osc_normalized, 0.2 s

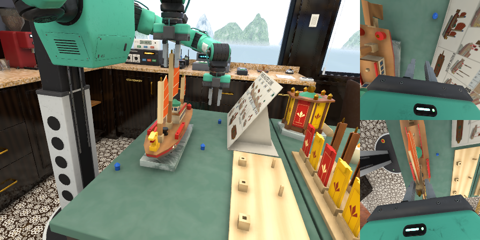R 383 -59 1122, 1 0 -100, 100 3 1, 26. L 524 141 948, 1 0 -100, 100 3 1, 26. Base. Camera 586 -742 1200, -22 91 -36, 97 25 4

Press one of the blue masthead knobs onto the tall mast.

[-0.002, 0.001, 0.038, 0.000, 0.000, 0.000, 0.53, 0.004, 0.028, -0.005, 0.000, 0.000, 0.000, 0.54, 0.000, 0.000, 0.000]
